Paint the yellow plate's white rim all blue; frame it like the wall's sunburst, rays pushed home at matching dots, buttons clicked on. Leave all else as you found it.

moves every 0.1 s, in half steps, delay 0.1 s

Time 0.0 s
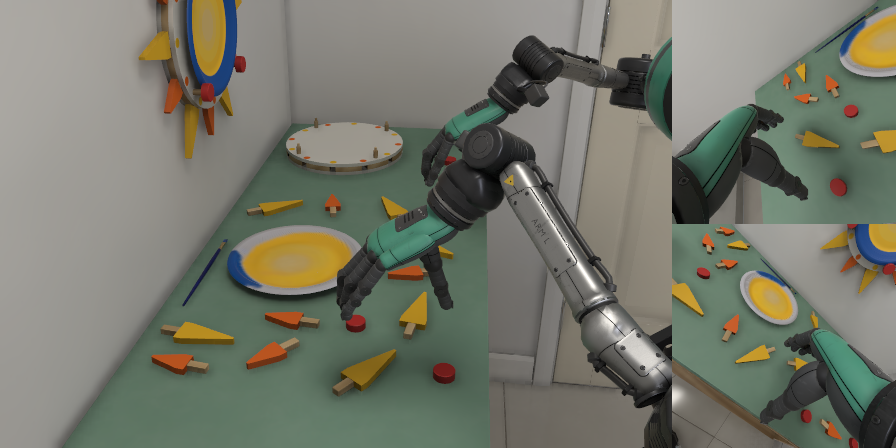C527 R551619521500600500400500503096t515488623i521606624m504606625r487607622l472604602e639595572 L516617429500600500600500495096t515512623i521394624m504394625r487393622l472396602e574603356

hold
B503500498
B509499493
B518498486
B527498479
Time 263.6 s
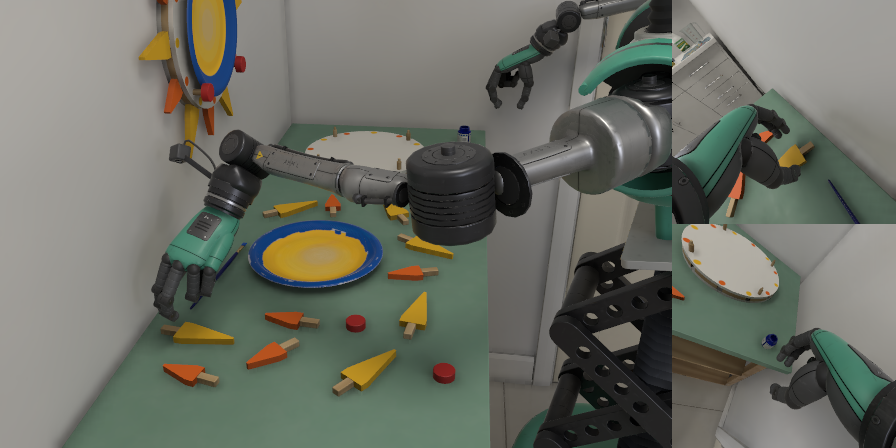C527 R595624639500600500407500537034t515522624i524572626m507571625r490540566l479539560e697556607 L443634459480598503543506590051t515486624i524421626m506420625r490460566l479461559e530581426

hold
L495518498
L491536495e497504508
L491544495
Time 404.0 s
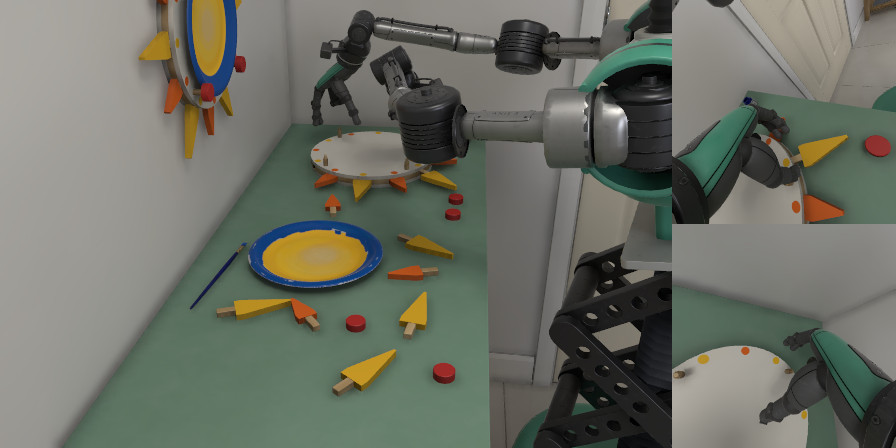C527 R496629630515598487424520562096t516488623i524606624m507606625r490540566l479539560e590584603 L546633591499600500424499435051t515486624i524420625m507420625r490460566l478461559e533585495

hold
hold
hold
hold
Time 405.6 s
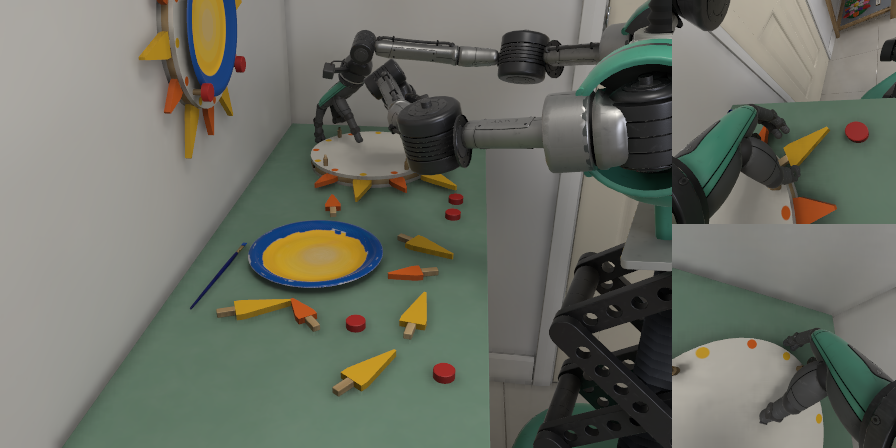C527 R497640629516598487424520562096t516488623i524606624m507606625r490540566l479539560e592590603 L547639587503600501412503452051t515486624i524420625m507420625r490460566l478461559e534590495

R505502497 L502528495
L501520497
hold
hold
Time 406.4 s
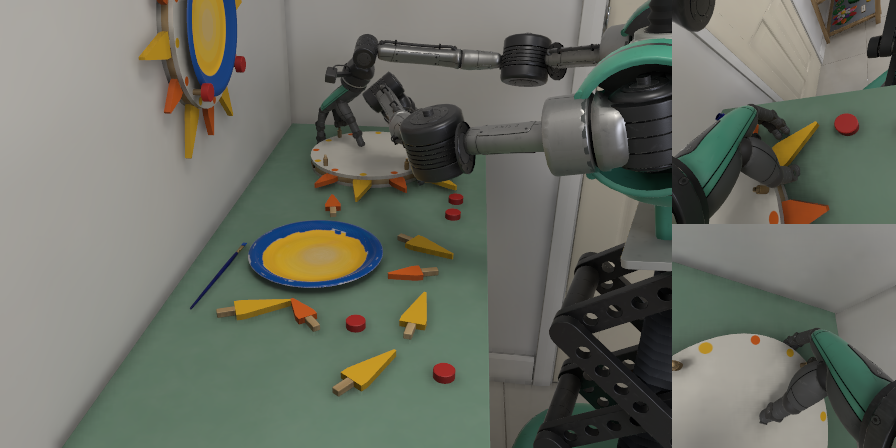C527 R498641629515598487424520562096t516488623i524606624m507606625r490540566l479539560e593591604 L548645586504600501410504457047t515484624i524422625m506423625r490460566l478461559e535593496

Lt500496500i500505500m500505500
Lt500496500i500505500m500505500
Lt500496500i500505500m500505500
Lt500496500i500505500m500502500
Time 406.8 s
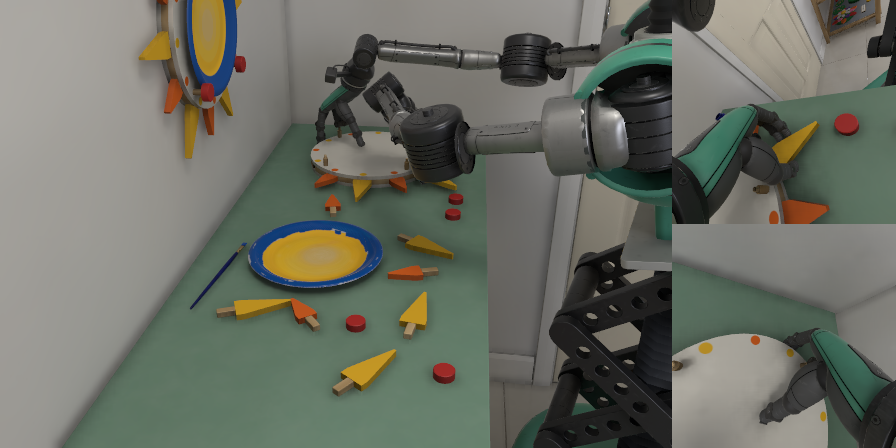C527 R498641629515598487424520562096t516488623i524606624m507606625r490540566l479539560e593591604 L548645586504600501410504457035t515479625i524429625m506429625r490460566l478461559e535593496

Lt500495500i500505500m500500499
Lt500498499i500501499m500502499
Lt500494499i500503499m500504499r500500499l501500499
Lt501490498i499505499m500507499r500500497l501499497
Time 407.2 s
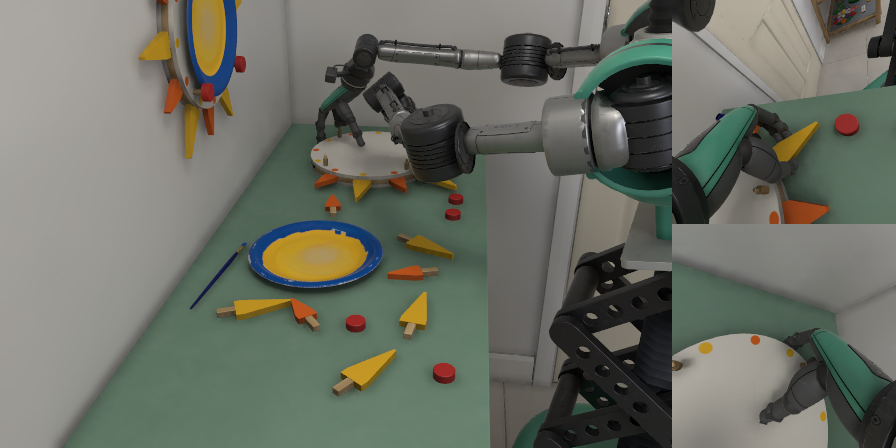C527 R498641629515598487424520562096t516488623i524606624m507606625r490540566l479539560e593591604 L548644586504600501410504457032t515477625i524431626m507429625r490460566l478461559e535593496

Lt501489498i499506499
Lt501489497i499507498m499507498r500500497
Lr500500497l501500498
Ll500500498
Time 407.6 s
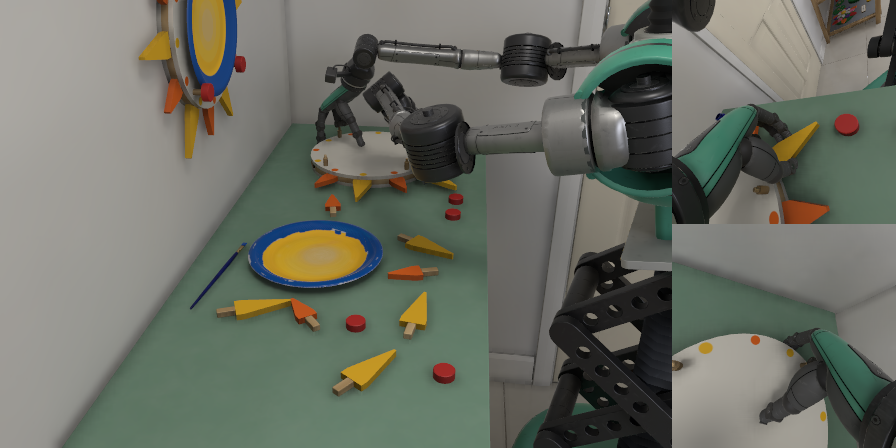C527 R498641629515598487424520562096t516488623i524606624m507606625r490540566l479539560e593591604 L548645586504600501410504457030t515476624i524432625m507431626r490459563l479460556e535593496

Lt500489498i499506499r500500497l500500498
Lr500500497l500500498
hold
Lr500499497l500499498
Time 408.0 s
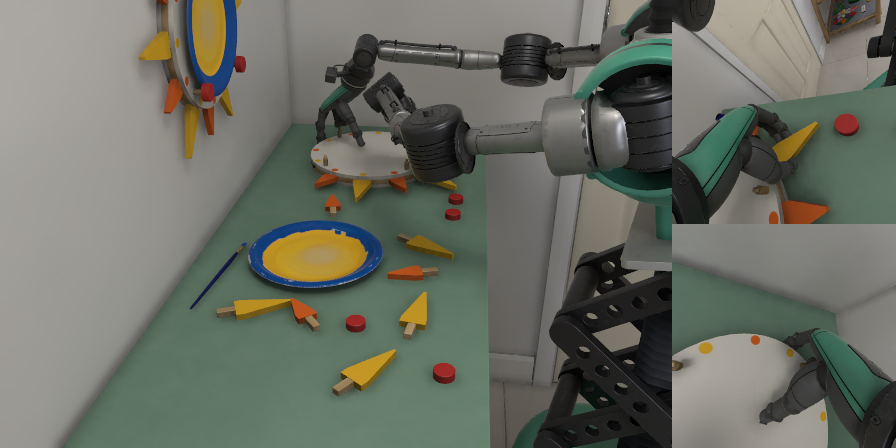C527 R498641629515598487424520562096t516488623i524606624m507606625r490540566l479539560e593591604 L548645586504600501410504457029t516475624i523432625m506431625r490460560l479460554e535593496

hold
hold
Lm500507498r499499499l500499499
L502500504500490500500
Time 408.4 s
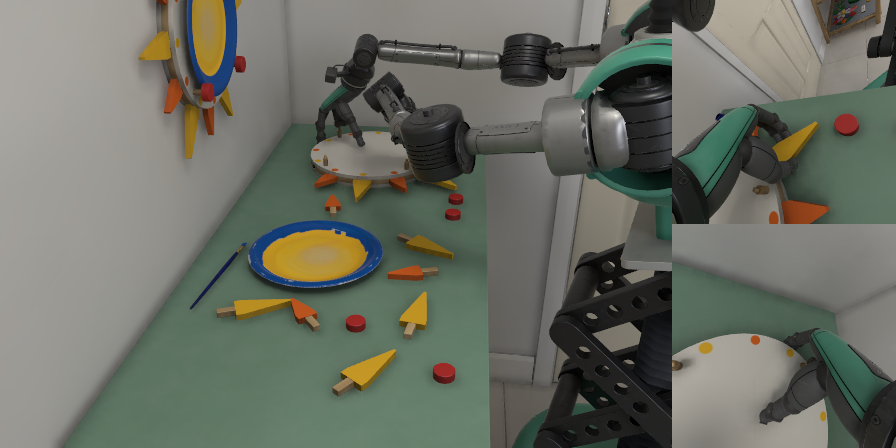C527 R498641629515598487424520562096t516488623i524606624m507606625r490540566l479539560e593591604 L548645586504600501410504457029t515475624i523432625m506431625r490459557l478459552e535593496

L504500505501482502500
L508500507501474502500t499489497r500499499e486496476
L509500509500470500500
L509498509500474500500
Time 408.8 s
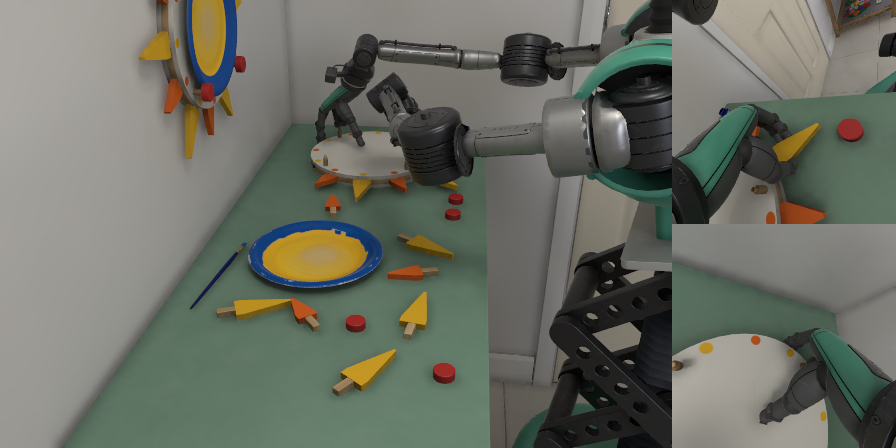C527 R498641628515598487424520562096t516488623i524606624m507606625r490540566l479539560e593591604 L548645586503600502415504448029t515476624i523432625m506431625r490458556l478459551e534593493

R500500500 L506498508502480499500
L504498505
hold
hold
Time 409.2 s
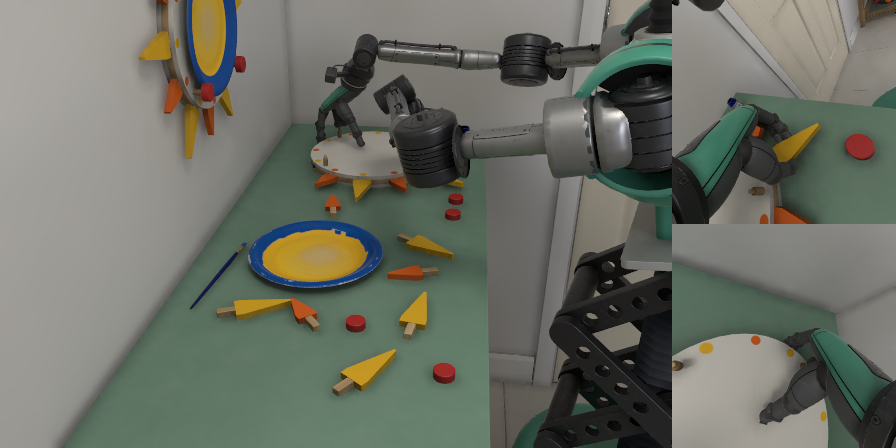C527 R498641628515598487424520562096t516488623i524606624m507606625r490540566l479539560e593591604 L550645587503600503423504437029t515477624i523433625m506432625r490457556l478459551e532592490

hold
hold
R505500497 L499500503
R508500494 L495500504t501479495i500508498m500509497r500500501
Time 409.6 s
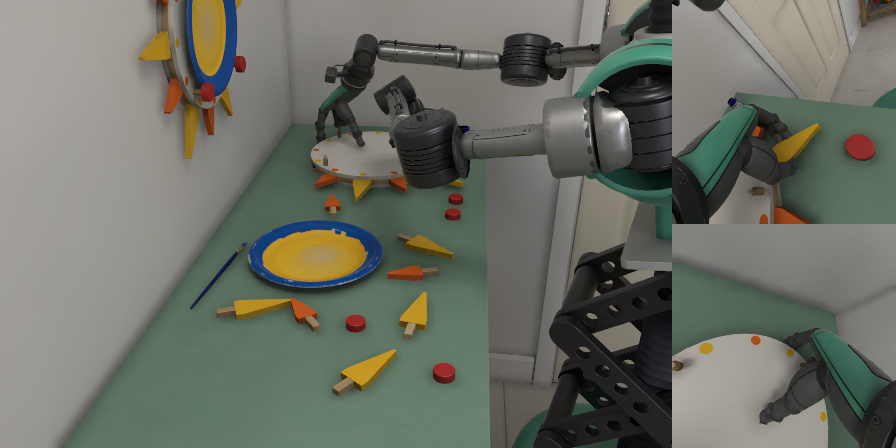C527 R498641629515598487424520562096t516488623i524606624m507606625r490540566l479539560e593591604 L550645587503600503423504437029t515477624i523433625m506432625r490457556l478459551e532593490

R510500493 L491502509t502470490i499513496m499514495
R509500491 L485502514t502469489i499514496m499515494
R508500494i500496501 L477502518501498502500t501469489m499516494r500499499
Rm500494501 L474500519i497516495
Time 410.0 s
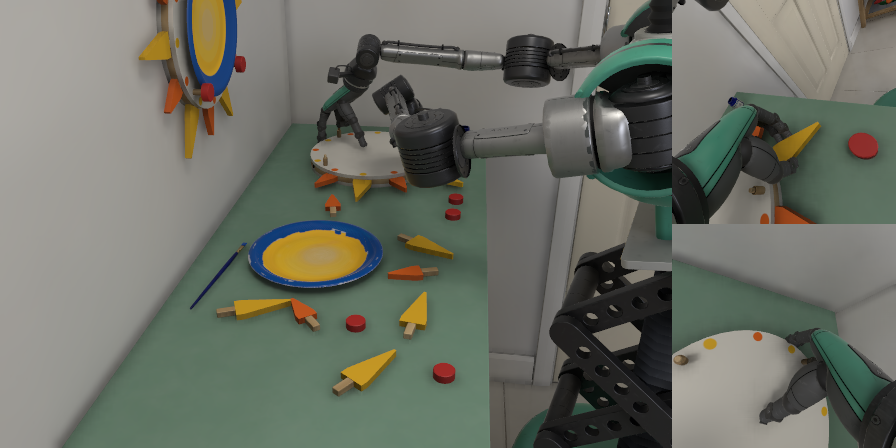C527 R500641627515598488424520562096t516488623i524611622m507611624r490540566l479539560e595592606 L549645588504600502423504437028t517475624i524432625m507431625r490457557l478458551e533593492

Ri499490504m499492502 L472500520t498471490
Ri499489504m499490502 L474500519
Ri499487505m499488503 L479500512
Ri499484506m500486503 L486500507t496471489
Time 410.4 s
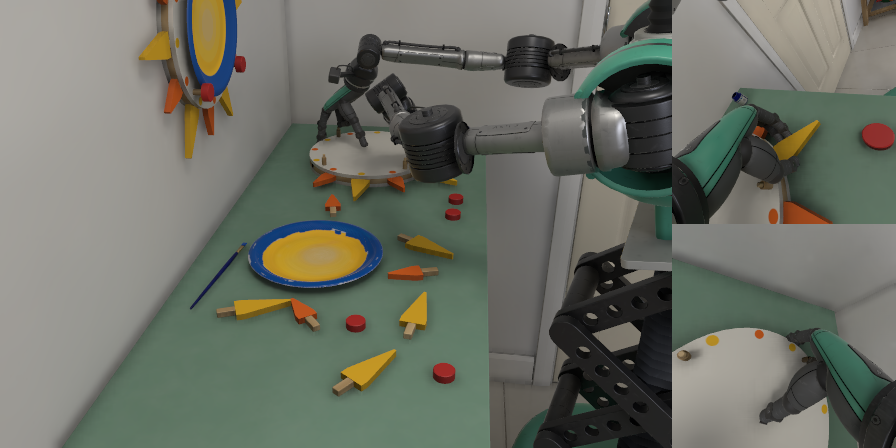C527 R500641628515598488424519562096t516488623i524614621m506614624r490540566l479539560e596592606 L545645592504600502423504436028t519474624i524432626m507431625r490457556l478459551e535592495

Ri499483506m500485503
Ri499482506m500484503
R505502491i498481506m500484502
Ri498480506m500483502 Lt494471490i498517495
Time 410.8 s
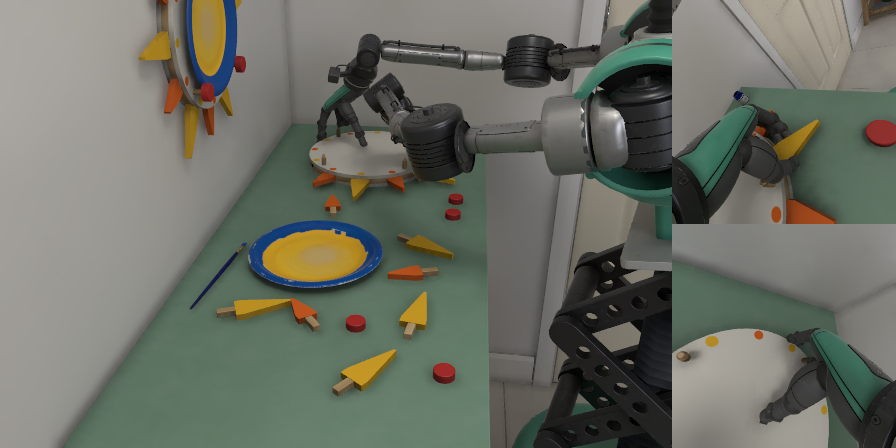C527 R500641628515598488424519562096t516488623i524612622m506612624r490540566l479539560e596592606 L545645592504600503423504436028t519474624i524432626m507431625r490457556l478459551e535592496

R506502490499500498500i498479506m500482502
Ri499479506
Ri499478506m500481502 Lt499470489
Ri499478506
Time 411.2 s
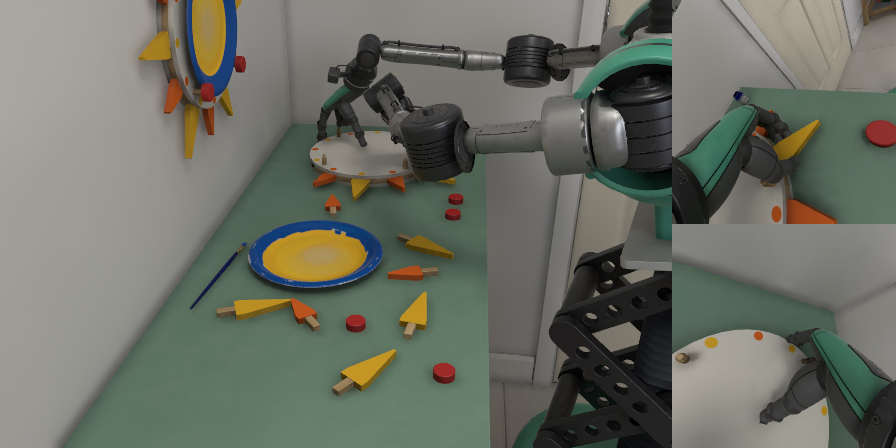C527 R500641628515598488424519562096t516488623i524610622m506610625r490540566l479539560e596592606 L545645592504600502423504436028t519474624i524432626m507431625r490457556l478459551e535592496

Rm500481502
Rm500481501
Ri499480505m500481501
Ri499481505m500481501
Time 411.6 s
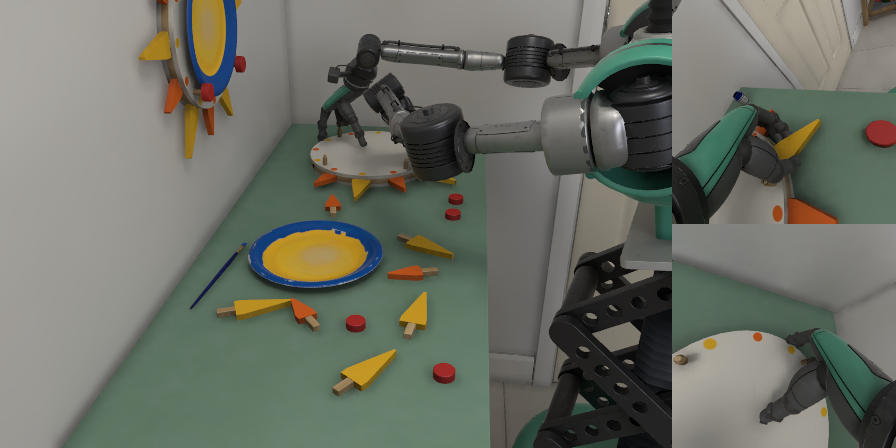C527 R500641628515598488424519562096t516488623i524608623m506608625r490540566l479539560e596592606 L545645592504600502423504437028t521474624i525432626m507431625r490457556l478459551e535592496

hold
Ri498483504m500481501
hold
hold
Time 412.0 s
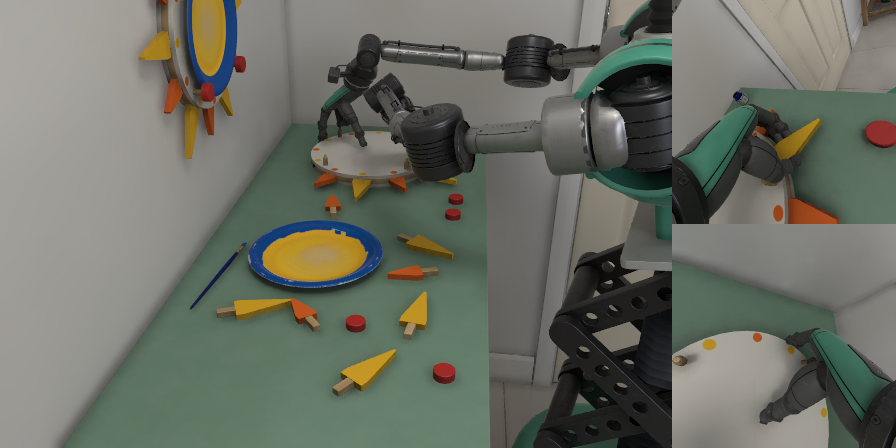C527 R500641628515598488424519562096t516488623i524607624m506607625r490540566l479539560e596592606 L545645592504600502423504437028t522474624i525431626m507431625r490457556l478459551e535592496

Ri499484504m499481501
hold
hold
Rm500480501
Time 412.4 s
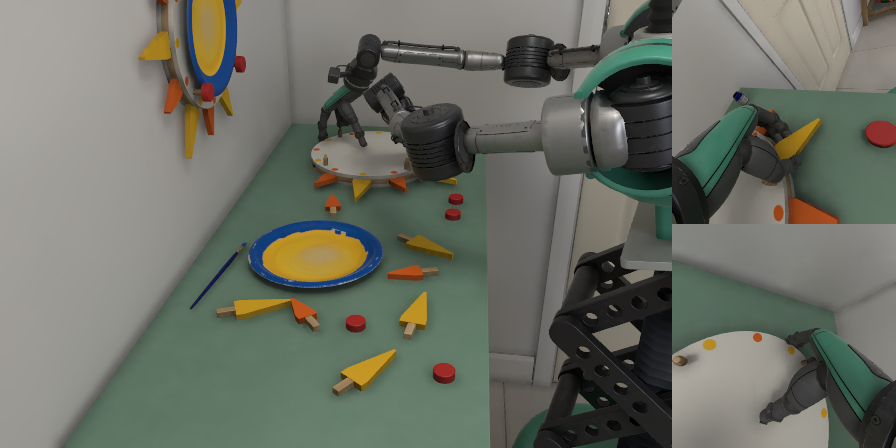C527 R500641628515598488424519562096t516488623i524607624m506607625r490540566l479539560e596592606 L545645592504600502423504437028t522474624i525431626m507431625r490457556l478459551e535592496

hold
hold
Ri499485504
hold
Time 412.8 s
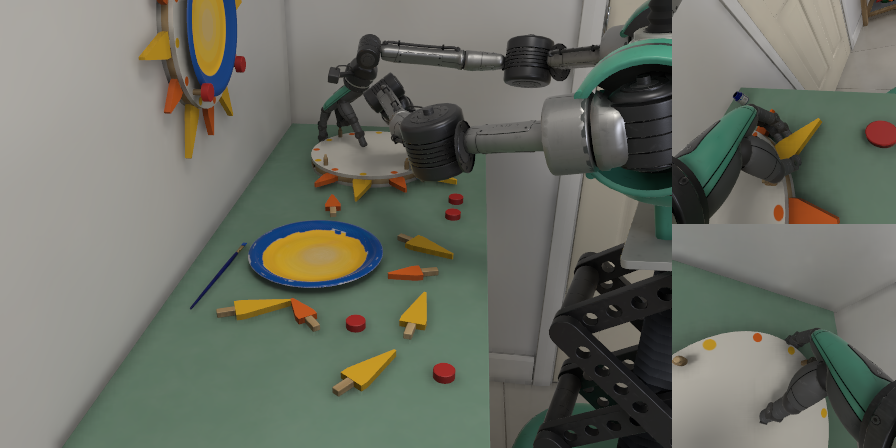C527 R500641628515598488424519562096t516488623i524607624m506607625r490540566l479539560e596592606 L545645592504600502423504437028t522474624i525431626m507431625r490457556l478459551e535592496

Rm500480502
hold
hold
hold
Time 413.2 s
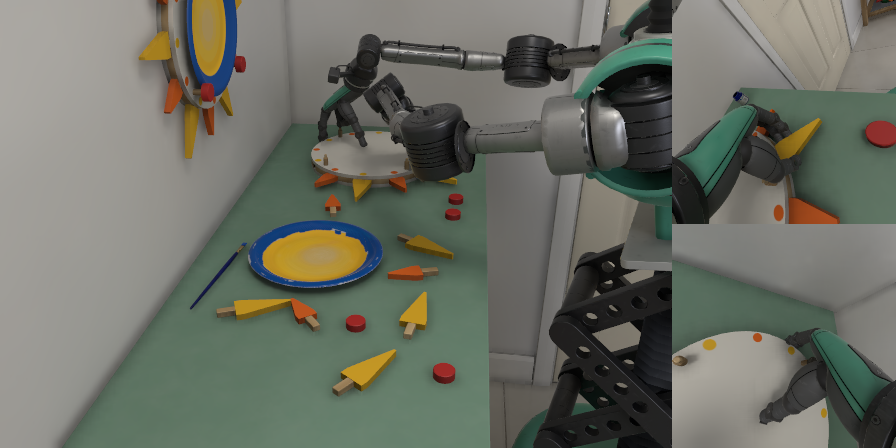C527 R500641628515598488424519562096t516488623i524607624m506607625r490540566l479539560e596592606 L545645592504600502423504437028t522474624i525431626m507431625r490457556l478459551e535592496

Rm500480501
hold
hold
hold
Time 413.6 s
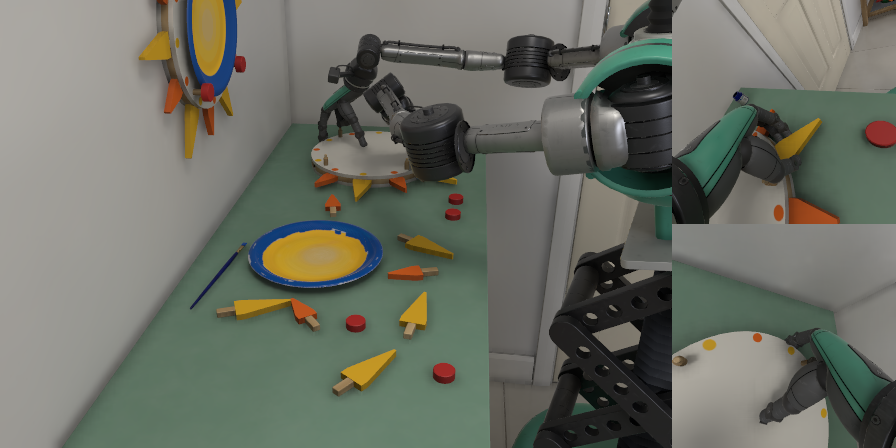C527 R500641628515598488424519562096t516488623i524607624m506607625r490540566l479539560e596592606 L545645592504600502423504437028t522474624i525431626m507431625r490457556l478459551e535592496

hold
hold
hold
hold
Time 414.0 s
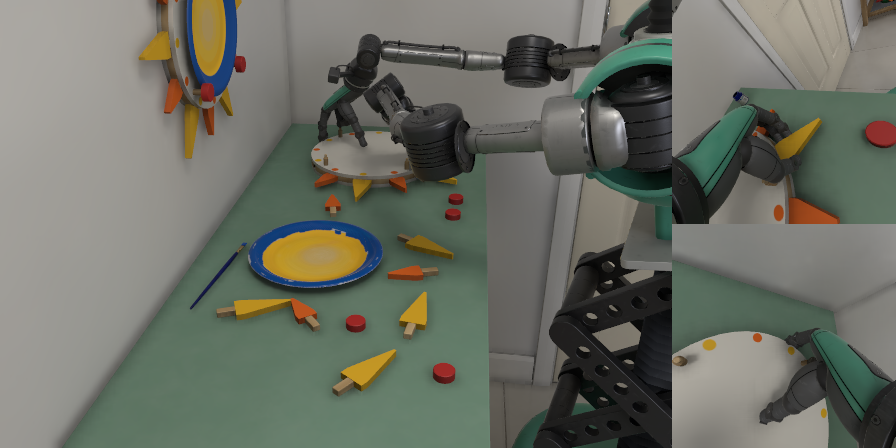C527 R500641628515598488424519562096t516488623i524607624m506607625r490540566l479539560e596592606 L545645592504600502423504437028t522474624i525431626m507431625r490457556l478459551e535592496

hold
hold
Rm500480500
hold
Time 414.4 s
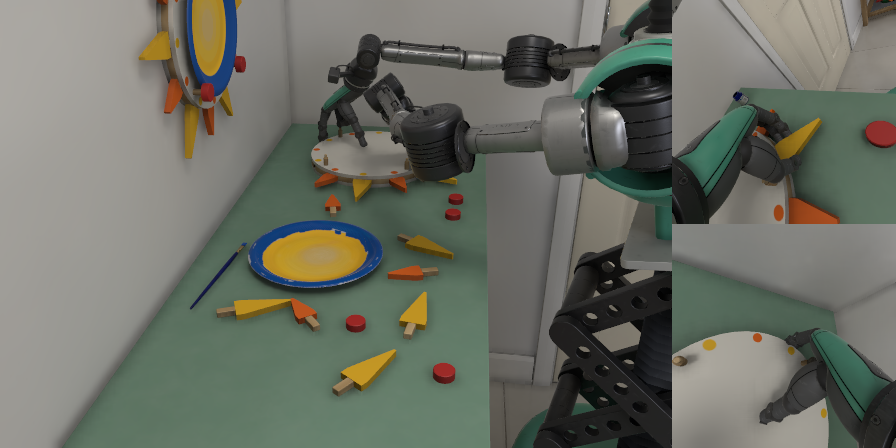C527 R500641628515598488424519562096t516488623i524607624m506607625r490540566l479539560e596592606 L545645592504600502423504437028t522474624i525431626m507431625r490457556l478459551e535592496

hold
hold
hold
hold
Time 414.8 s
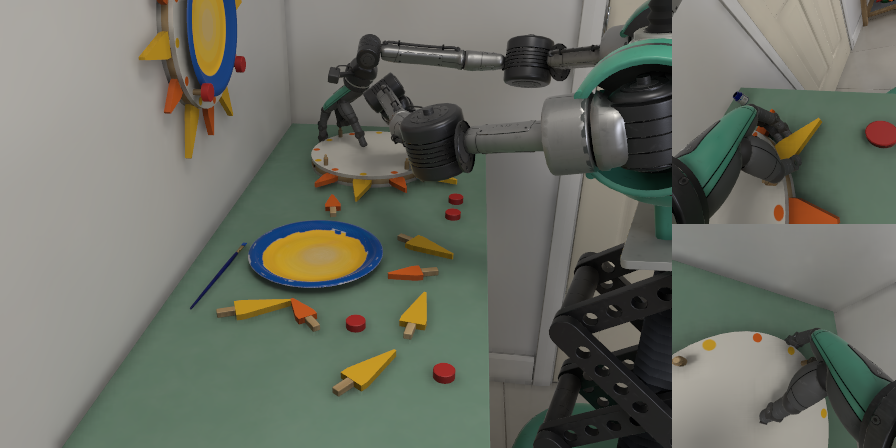C527 R500641628515598488424519562096t516488623i524606624m506606625r490540566l479539560e596592606 L545645592504600502423504437028t522474624i525431626m507431625r490457556l478459551e535592496

hold
hold
hold
Rm500480501
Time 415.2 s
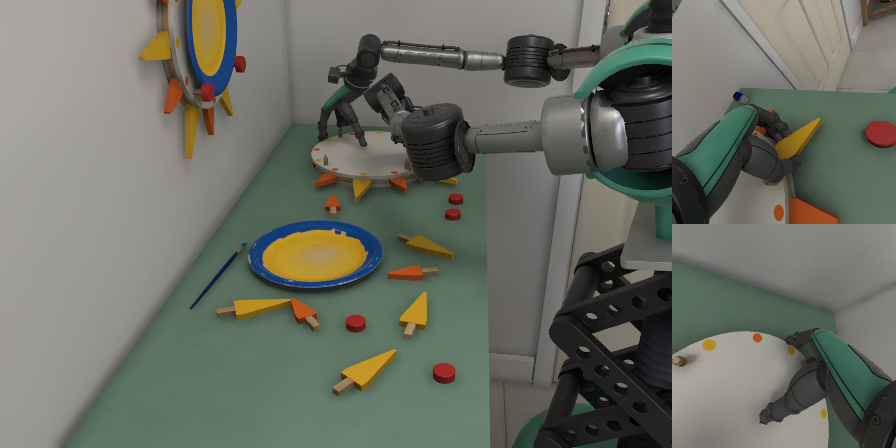C527 R500641628515598488424519562096t516488623i524606624m506606625r490540566l479539560e596592606 L545645592504600502423504437028t522474624i525431626m507431625r490457556l478459551e535592496

hold
hold
hold
hold
